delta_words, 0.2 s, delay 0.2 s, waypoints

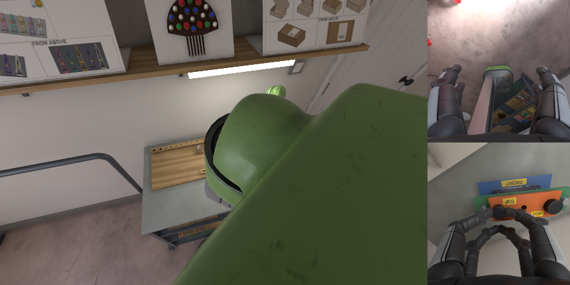R 306 710 667, 0 100 0, -98 0 20, 18, tips 18 -17 145, 18 17 146, -18 4 146, -18 -5 146. L -299 607 -562, 0 100 0, -82 0 58, 126, tips 18 74 147, 18 -74 147, -18 -74 147, -18 74 147. Base. Head -60 52. Camera 1666, 0 78 62, 100 0 0

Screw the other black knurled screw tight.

R right 3 cw 12 close 18t501523488i500464480m500463474r500533476 L away 1 tipaway 0 B500500500 E499500
